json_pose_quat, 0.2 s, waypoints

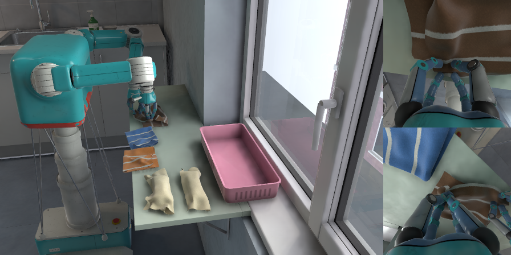R 385 -5 50, 0 0 -100, 14 99 0, 0, tips 0 -4 123, 4 0 127, 0 7 127, -10 0 127. L 327 138 13, -1 0 -100, 85 -52 -1, 25, tips 0 19 122, 20 0 123, 0 -19 123, -20 0 123. Base. Camera 376 -1494 768, 12 88 -47, 99 -14 -1
{"right": {"position": [0.385, -0.005, 0.050], "rotation": [0.001, 0.071, 0.998, -0.002], "gripper": 0.000, "thumb": [0.000, -0.004, 0.123], "index": [0.004, 0.000, 0.127], "middle": [0.000, 0.007, 0.127], "ring": [-0.010, 0.000, 0.127]}, "left": {"position": [0.327, 0.138, 0.013], "rotation": [0.003, -0.873, -0.487, 0.005], "gripper": 0.025, "thumb": [0.000, 0.019, 0.122], "index": [0.020, 0.000, 0.123], "middle": [0.000, -0.019, 0.123], "ring": [-0.020, 0.000, 0.123]}, "base": [0.000, 0.000, 0.000]}

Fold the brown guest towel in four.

{"right": {"position": [0.384, -0.002, 0.049], "thumb": [0.000, 0.023, 0.101], "index": [-0.042, 0.000, 0.085], "middle": [0.000, -0.037, 0.085], "ring": [0.033, 0.000, 0.085]}, "left": {"position": [0.326, 0.138, 0.012], "rotation": [0.005, -0.873, -0.487, 0.007], "gripper": 0.017, "thumb": [0.000, 0.016, 0.123], "index": [0.016, 0.000, 0.123], "middle": [0.000, -0.014, 0.123], "ring": [-0.016, 0.000, 0.123]}}
